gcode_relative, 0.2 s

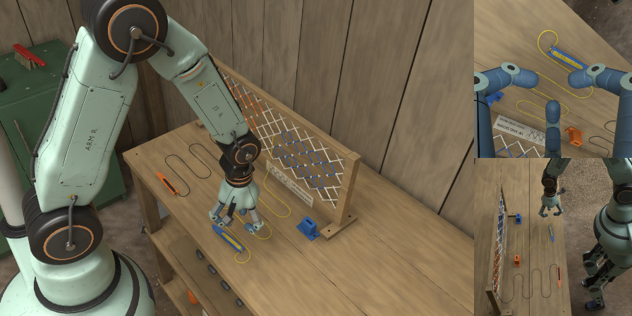R 338 -56 936, 1 0 -100, -12 99 0, 36, tips 0 -26 133, 23 13 132, -23 13 132. Base. Camera -51 -576 1742, 44 59 -68, 80 -60 -1

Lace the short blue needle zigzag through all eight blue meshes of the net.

G91 G1 X1.0 Y-0.2 Z-41.6 A-0.3 B0.2 C0.0 S36.1
